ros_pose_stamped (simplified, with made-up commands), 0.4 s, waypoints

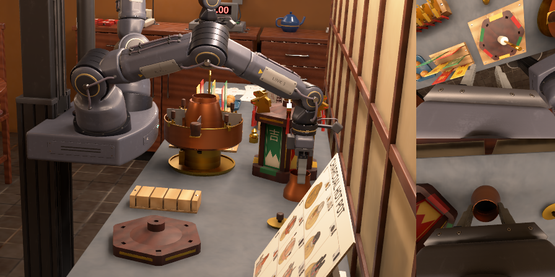R 622 -156 63, 0 0 -100, 4 -100 0, 55. L 285 409 261, 0 0 -100, -41 -91 0, 44. Base. Camera 560 -1842 651, -11 95 -28, 99 13 4
right_pose: {position: {x: 0.6222, y: -0.1560, z: 0.0632}, orientation: {x: -1.000, y: -0.021, z: 0.000, w: 0.001}}
right_gripper: {position: 0.0547}
left_pose: {position: {x: 0.2847, y: 0.4092, z: 0.2611}, orientation: {x: -0.977, y: 0.211, z: -0.001, w: 0.001}}
left_gripper: {position: 0.0439}
base: {forward: 0.0000, left: 0.0000, turn_left: 0.000}

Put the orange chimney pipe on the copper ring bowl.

right_pose: {position: {x: 0.6197, y: -0.1541, z: 0.2135}, orientation: {x: -1.000, y: -0.021, z: 0.000, w: 0.001}}
right_gripper: {position: 0.0487}
left_pose: {position: {x: 0.2844, y: 0.4092, z: 0.2612}, orientation: {x: -0.977, y: 0.211, z: -0.001, w: 0.001}}
base: {forward: 0.0000, left: -0.0001, turn_left: 0.000}
